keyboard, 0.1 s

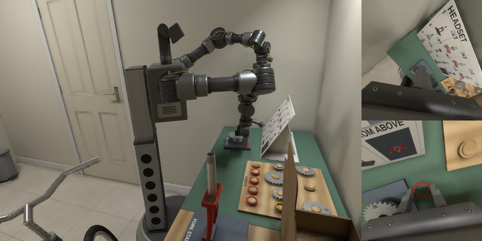R 325 563 1096, 1 100 0, -38 0 -93, 42. L 488 266 1347, 0 100 0, 35 0 -94, 0. Base. Camera 1390, -3 33 94, 100 8 0

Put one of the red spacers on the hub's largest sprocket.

R> r19 w14 x11
